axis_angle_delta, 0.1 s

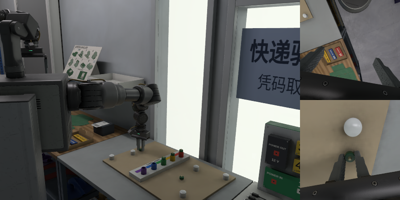R 513 -536 34, 0 0 -100, 67 74 0, 22. L 457 28 540, 0 0 -100, 0 100 0, 110. Base. Camera -973 -303 737, 95 -19 -25, -19 -98 0

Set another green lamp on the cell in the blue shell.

right position: -2.7 -0.3 1.6; rotation: -0.02 -0.03 1.00 0.5; gripper: 1.7
left position: 0.0 0.0 0.0
base: 0.0 0.0 0.0
